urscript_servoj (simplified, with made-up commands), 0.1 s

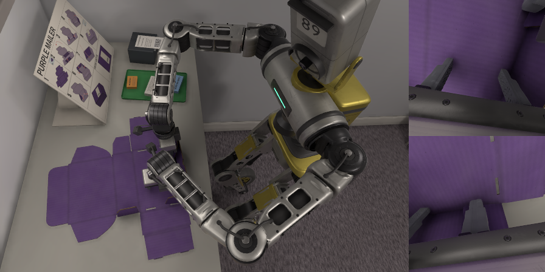R joints 85 27 -99 97 91 -78 72, 409 -66 29, -11 5 -99, -3 -100 -5, 0. L joints 76 24 -89 89 82 -76 -28, 458 40 16, -1 -18 -98, -100 4 0, 80. Torso joints 367. Base. Camera 495 419 892, -21 -50 -84, -96 27 8
right: servoj([1.4776, 0.4634, -1.7320, 1.6887, 1.5870, -1.3673, 1.2499])
right: rq_move(255)
left: servoj([1.3257, 0.4251, -1.5617, 1.5454, 1.4340, -1.3180, -0.4918])
left: rq_move(69)
set_torso([0.367])
set_base([0.000, 0.000, 0.0000])

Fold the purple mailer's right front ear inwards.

right: servoj([1.4722, 0.4789, -1.7265, 1.6322, 1.5971, -1.3734, 1.1770])
left: servoj([1.3046, 0.4207, -1.5757, 1.5290, 1.4145, -1.2936, -0.4977])
left: rq_move(70)
set_torso([0.366])
set_base([0.000, 0.000, -0.0003])
